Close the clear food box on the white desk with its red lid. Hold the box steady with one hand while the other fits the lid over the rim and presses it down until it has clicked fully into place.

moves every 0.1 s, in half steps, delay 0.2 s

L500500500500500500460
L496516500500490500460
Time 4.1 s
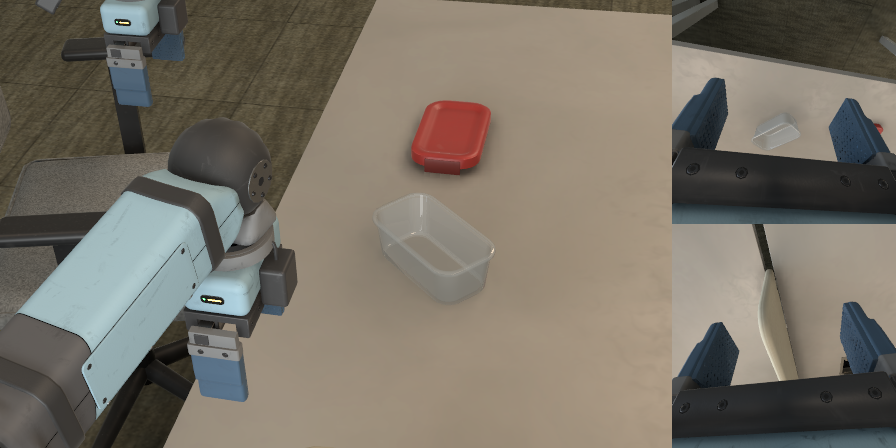C537 R471664424500600500524500597094e418633340 L438661535500600500524500597094e385643615

L489542504500474500460
L492568507498460501460e492600490
L501590506499446503474
L523592503499440503500
L552582499499440503500
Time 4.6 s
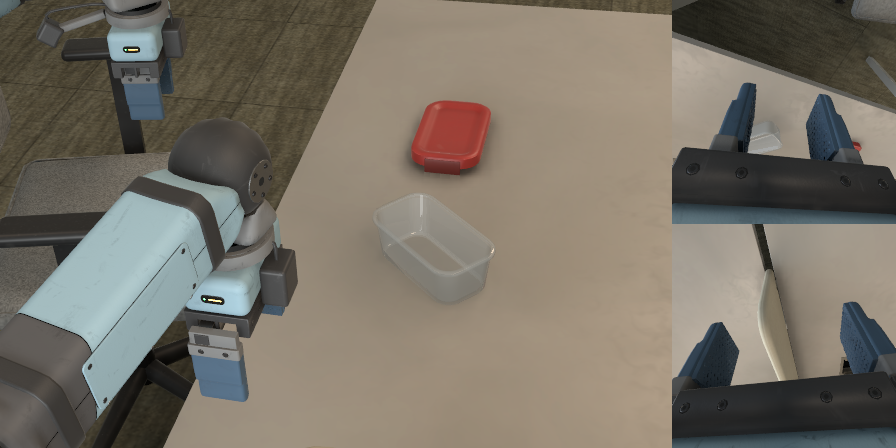C537 R471664424500600500524500597094e418633340 L437675536499600499495501600040e383662613

L561560498501448502500e525458500
L555534499502460499500e529504491
L549520498500468500500e532550480
L546518497498470501500e533568473
L557520496500466500500e540578462
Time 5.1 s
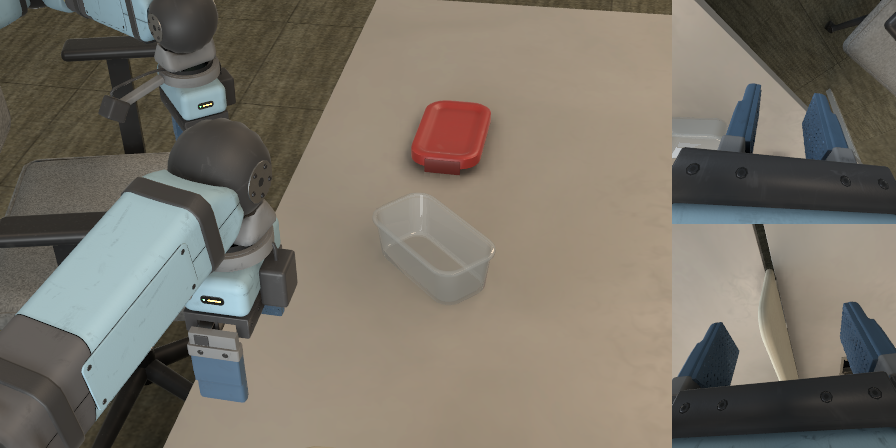C537 R471664424500600500524500597094e418633340 L450690535498600499452500588040e388663611

L579520495501452502500e556582448
L598518491501442502500
L604516490501440502500
L603512491501438502500
L603510491501438502500
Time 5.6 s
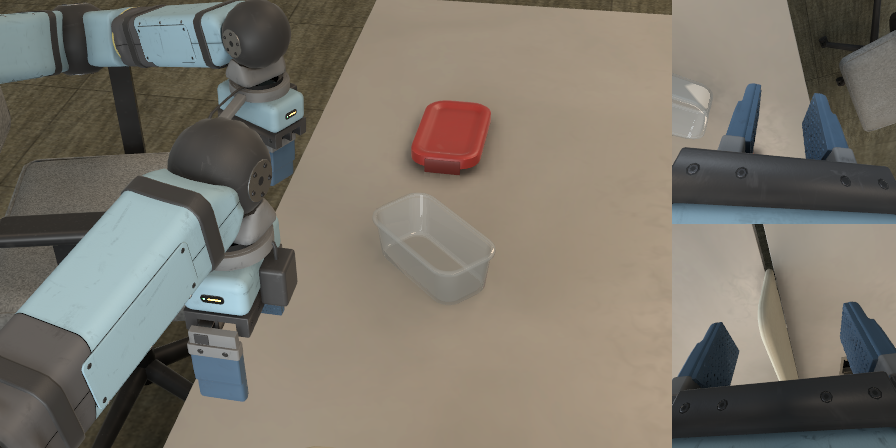C537 R471664424500600500524500597094e418633340 L473695534496600498417498556040e404683597

L605508492503438501500
L605506492504438503500
L605506492504440503500e566502434
L605508492503440501500e564494435
L603512491503438501500
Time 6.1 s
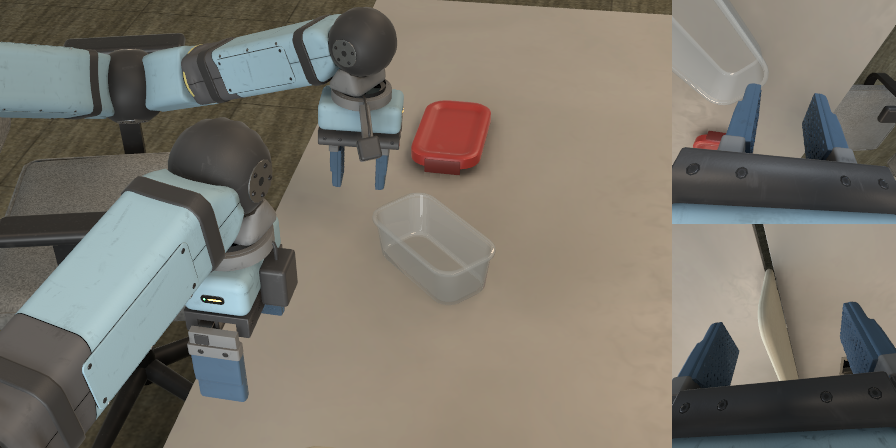C537 R471664424500600500524500597094e418633340 L499697531494600497400494506040e420689581

L601518492503438501500
L588524494503444501500
L560532496503456501500
L531530499502472499500
L513516502500488500500
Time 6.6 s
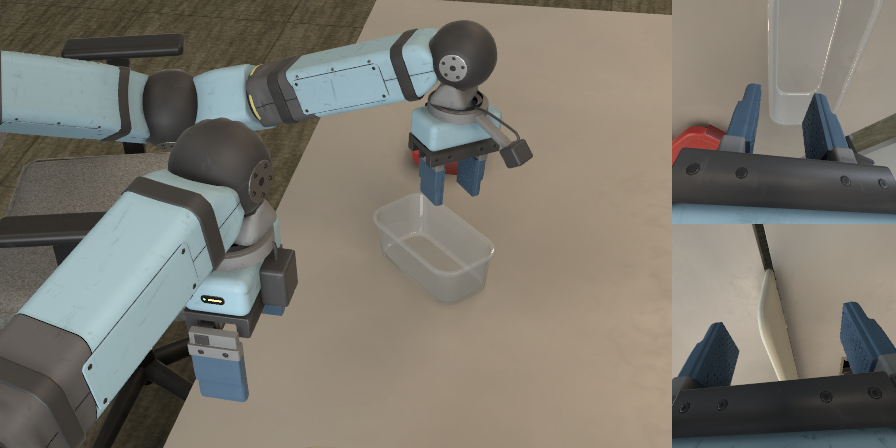C537 R471664424500600500524500597094e418633340 L525703529493600496414492450040e438687559

hold
hold
L500500500
L500508500
L499522498
L496534497500500500490
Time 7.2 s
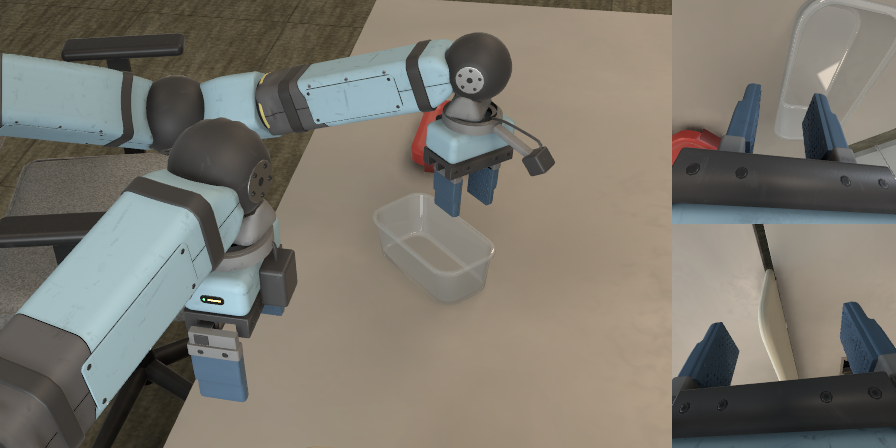C537 R471664424500600500524500597094e418633340 L527705529493600495417492445040e438688558

L496542497
L496540497500500500485
L499526498
L500512500
hold
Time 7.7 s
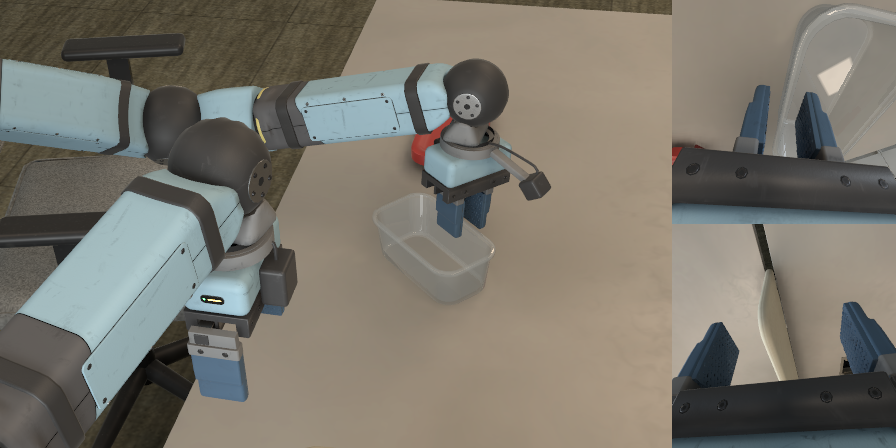C537 R471664424500600500524500597094e418633340 L526715528493600495417491445025e436692558

hold
L500500500500500500475
hold
hold
hold
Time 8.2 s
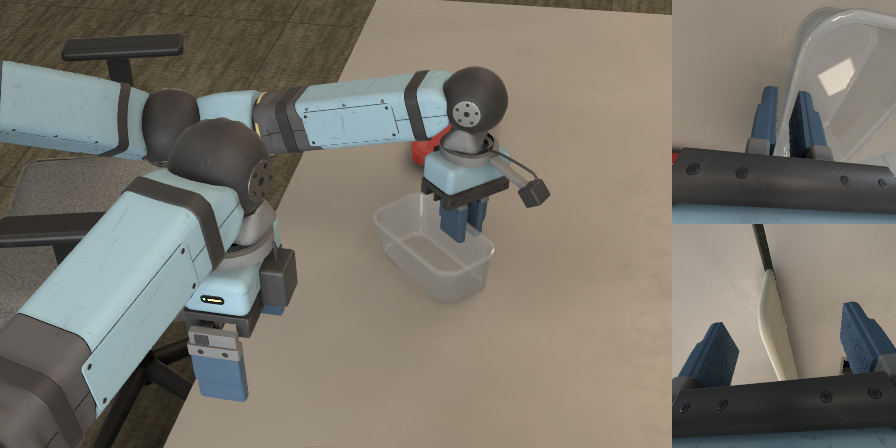C537 R471664424500600500524500597094e418633340 L526715528493600495417492445007e436692558

hold
L500494500
L500486500
L500474500
L500466500e504484507
L500474500
L500488500500500500500
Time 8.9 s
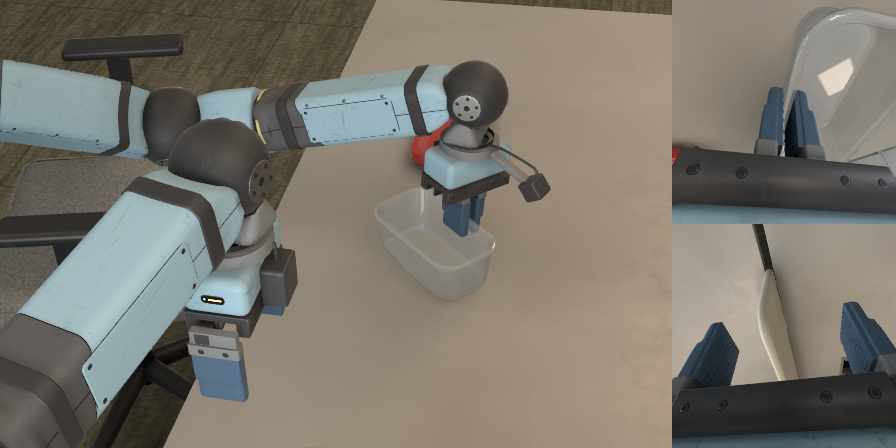C537 R471664424500600500524500597094e418633340 L526712528493600495417492445007e437690558

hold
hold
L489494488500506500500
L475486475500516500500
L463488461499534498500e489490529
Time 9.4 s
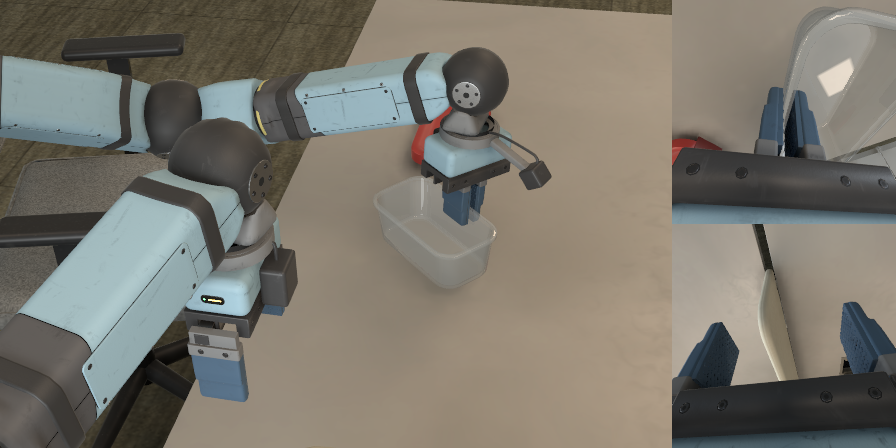C537 R471664424500600500524500597094e418633340 L525709527493600496416492447007e437689559

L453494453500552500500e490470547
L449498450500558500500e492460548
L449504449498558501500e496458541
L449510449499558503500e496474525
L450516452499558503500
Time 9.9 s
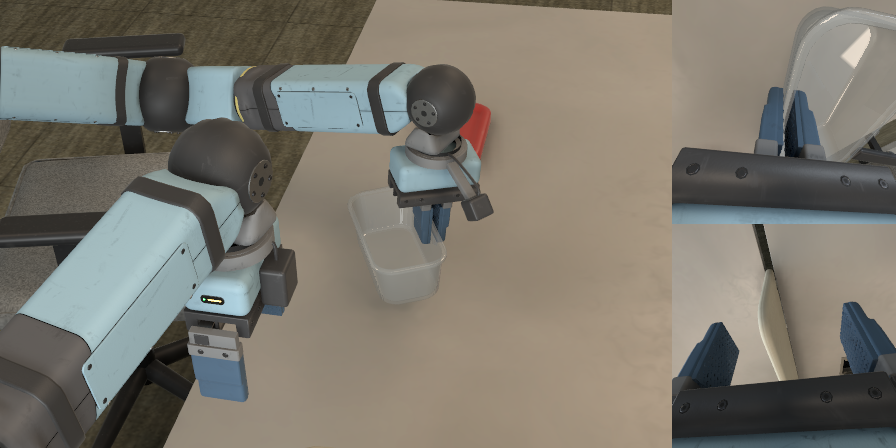C537 R471664424500600500524500597094e418633340 L513708514493600500401493489007e435682569

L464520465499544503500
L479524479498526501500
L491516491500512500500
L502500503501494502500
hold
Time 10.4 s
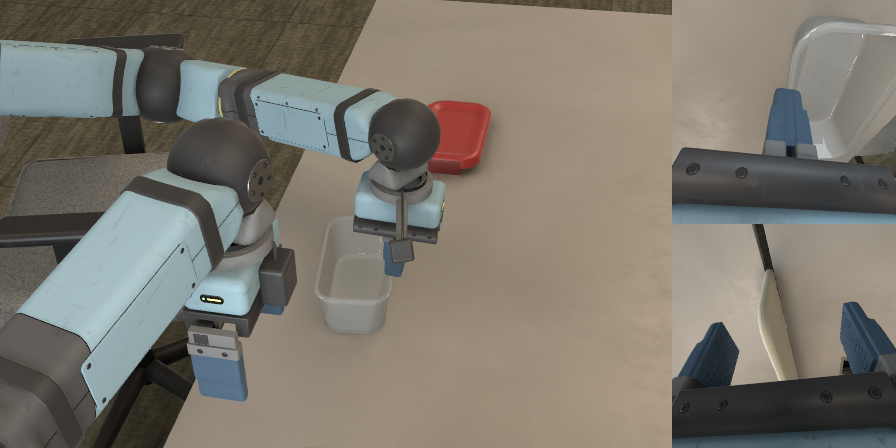C537 R470664424500600500524500597094e418633340 L505711506493600502403493523000e434683570

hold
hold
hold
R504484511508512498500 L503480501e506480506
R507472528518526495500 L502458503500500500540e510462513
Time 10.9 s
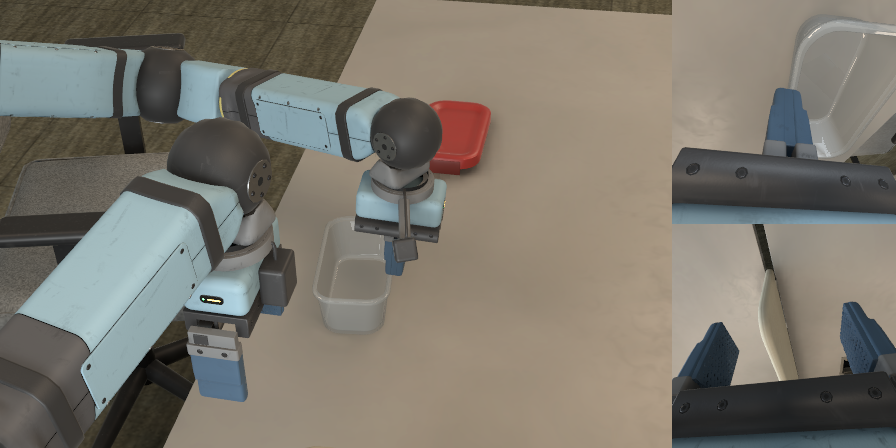C537 R471664424500600500524500597094e418633340 L505711507492600502402492520000e434683570

R511496549527538494500 L505446518499502498540e505452522
R516530566534546495500 L511448537499502498540e499448530
R520554573537550497500 L520460560497502499540e490456535
R518562570538548502500 L522474577496502497530
R516562566539546504500 L524486585
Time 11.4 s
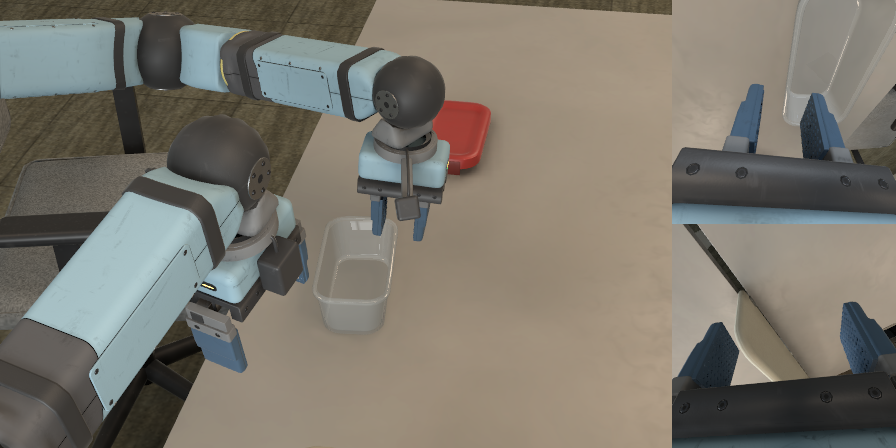C537 R474665436507597521553478582094e419637342 L507699513493600501402493521047e435673574

R517564564540546505500 L525494587496502497500
R516566562542546509500 L526502588
R516566562544544512500 L526506588498502497500
R516564562544542514500 L525512587498502497500
R516566562544540517500 L525516587
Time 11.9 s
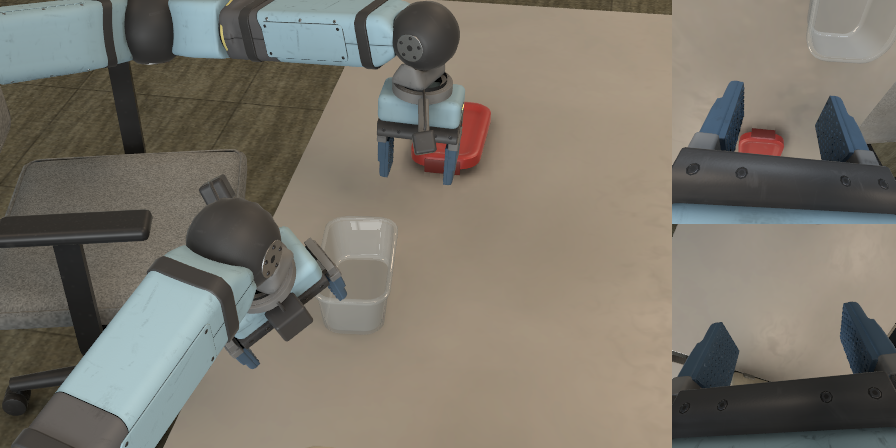C537 R479684456518583553585460534094e419661347 L515697539496600498403496523066e429667584

R517566559545536519500 L526524584498502497500
R517564559547534522500 L524530580496502497500e491494512
R517564559548532524500 L522540577496502497500
R516564562547530527500 L520546569
R518562561548528528500 L514550545499500498500
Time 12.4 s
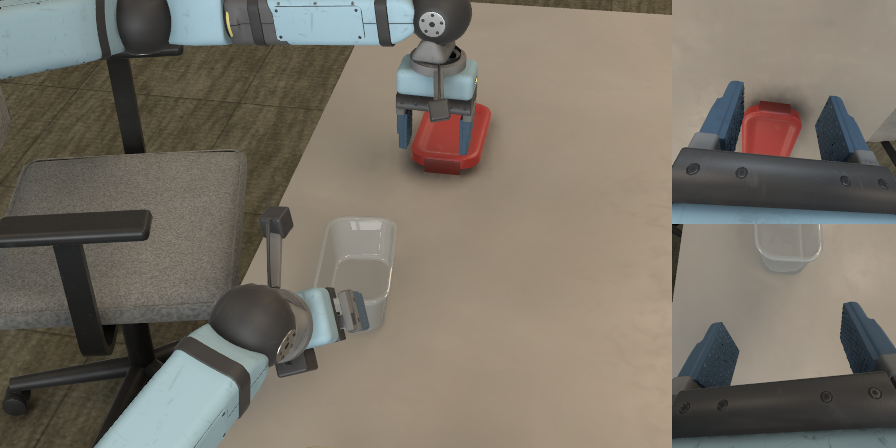C537 R483701472526559576596474487094e414685356 L522704562498600495403499525066e426666587

R518558561544524526500 L507542521
R514546550529514516500 L502524508
R510530538513506507500
R506516519
R503506505
